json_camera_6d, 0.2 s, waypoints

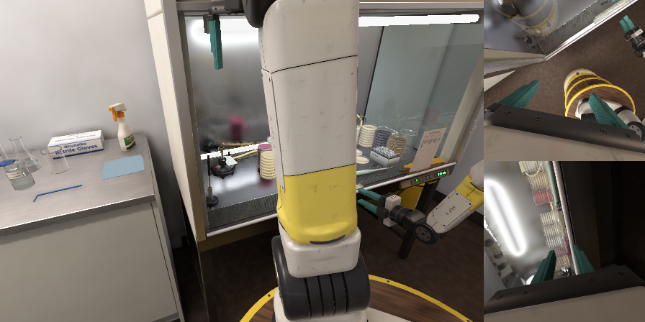R 488 145 1021, -42 -28 87, 10 93 35, 38. L 2 -213 553, 3 88 48, 91 17 -37, 110. Camera 671, -2 -88 -48
{"right": {"position": [0.488, 0.145, 1.021], "rotation": [0.904, -0.229, 0.360, 0.099, 0.933, 0.346], "gripper": 0.038}, "left": {"position": [0.002, -0.213, 0.553], "rotation": [0.403, -0.444, 0.800, 0.915, 0.171, -0.365], "gripper": 0.110}}

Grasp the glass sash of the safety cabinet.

{"right": {"position": [0.491, 0.158, 1.044], "rotation": [0.929, -0.199, 0.313, 0.069, 0.922, 0.381], "gripper": 0.038}, "left": {"position": [0.002, -0.213, 0.553], "rotation": [0.403, -0.444, 0.800, 0.915, 0.172, -0.365], "gripper": 0.110}}
